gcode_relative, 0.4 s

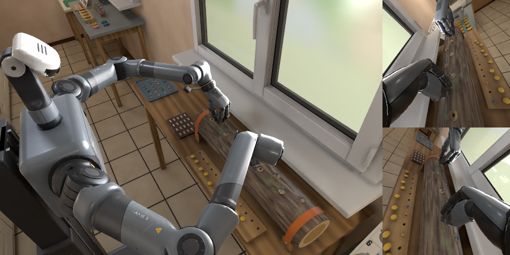R 599 -199 1053, 3 0 -100, 48 88 1, 0, tips 17 39 123, 24 53 124, 6 55 124, -13 41 63. L 612 80 1053, -4 0 -100, -43 90 1, 0, tips 17 -38 124, 24 -54 125, 6 -53 125, -13 -41 63. Base. Camera 197 -682 1802, 26 69 -67, 90 -43 -10

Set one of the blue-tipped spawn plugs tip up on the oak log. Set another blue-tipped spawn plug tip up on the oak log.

T1 G91 G1 X19.1 Y0.9 Z-12.6 A0.3 B-0.6 C-10.2 S0.0
T2 G91 G1 X25.1 Y1.7 Z-12.0 A-0.1 B0.6 C7.7 S0.3
